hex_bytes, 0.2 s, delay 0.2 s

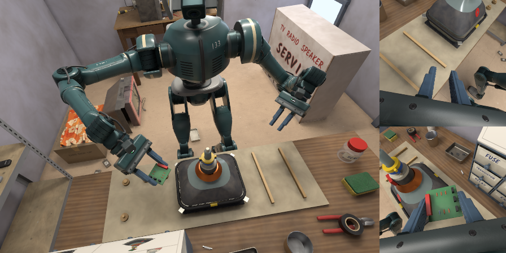R -145 535 275, 65 70 -30, -43 1 -90, 55. L 282 596 486, -56 71 -43, -61 0 79, 26. Base. Camera 760, -7 76 65, 100 9 0

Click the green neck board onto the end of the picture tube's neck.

98273B7FC9697F86A59C8800800800800800800C48800800800
